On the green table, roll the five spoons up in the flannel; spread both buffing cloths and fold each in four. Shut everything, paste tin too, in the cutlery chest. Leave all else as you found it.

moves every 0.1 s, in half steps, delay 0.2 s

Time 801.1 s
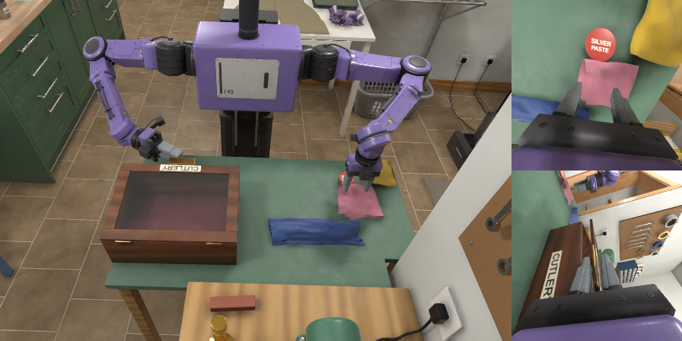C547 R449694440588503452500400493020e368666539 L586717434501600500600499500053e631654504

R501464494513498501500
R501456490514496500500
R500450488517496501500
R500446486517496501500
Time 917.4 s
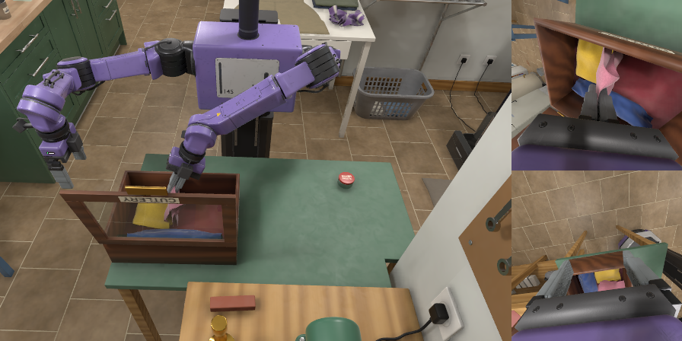C547 R385679410500600500500500600092e369654486 L445702414456588481589545501007e542621452

L512512500500500496500
L512512500
L512512500500500496500
L513512501
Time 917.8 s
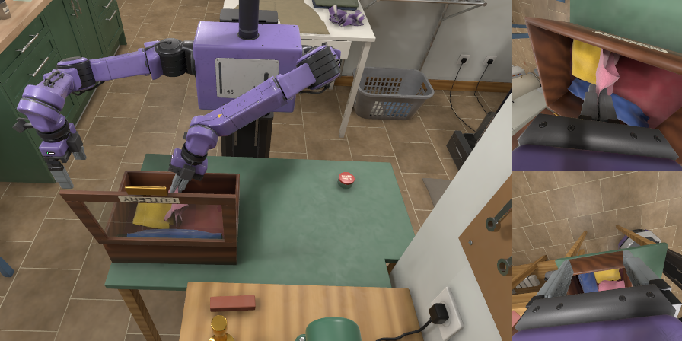C547 R385679410500600500500500600092e369654486 L447704414458589481590543501007e542621452

L513510501500500496500
L513512501
L512510500500500496500
L512512500
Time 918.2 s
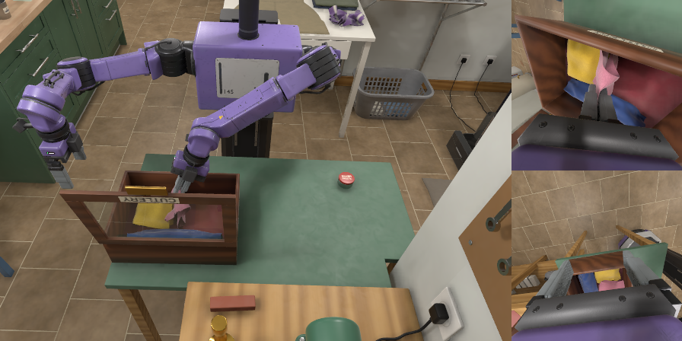C547 R385679410500600500500500600092e369654486 L449706415460590481591541501007e542621452

L512512500500500496500
L513512501
L513510501501500497500
L514510500501500497500
